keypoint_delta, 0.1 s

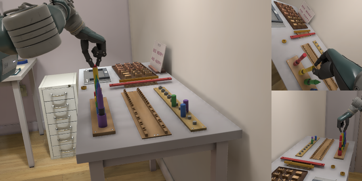R -162 196 994, 0 100 -1, 81 0 58, 0, tips 15 36 124, 16 58 125, 6 44 74, -10 40 66, -21 39 60. Base. Camera 1177, -2 30 95, 100 7 0

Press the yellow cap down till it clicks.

R500502500497500497504500502t500504500i501495500m500500500r500500500l500500500 B500500500
